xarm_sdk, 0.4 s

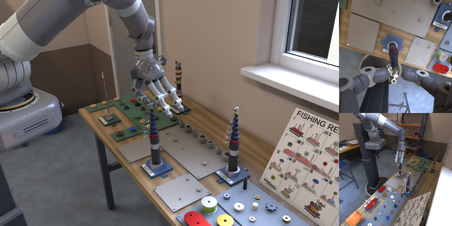R 462 -156 275, 2 -7 -100, -6 -100 7, 22, tips 0 -24 157, 30 111 167, 0 21 160, -30 113 166. Base. Camera -266 -850 763, 68 57 -46, 63 -78 -4
arm.set_servo_cartesian([462.0, -155.9, 274.8, 176.0, -1.2, -3.4])
arm.set_gripper_position(123)
arm.move_thumb(0.0, -23.8, 157.2)
arm.move_index(30.3, 111.3, 166.9)
arm.move_middle(0.0, 21.5, 159.8)
arm.move_ring(-30.3, 113.3, 165.8)
base.move(0.0, 0.0, 0.0)

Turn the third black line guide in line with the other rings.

arm.set_servo_cartesian([461.9, -156.7, 246.2, 176.4, -1.0, -4.8])
arm.set_gripper_position(201)
arm.move_thumb(0.0, -30.4, 157.8)
arm.move_index(30.3, 124.5, 157.0)
arm.move_middle(0.0, 28.4, 159.9)
arm.move_ring(-30.3, 123.3, 157.8)
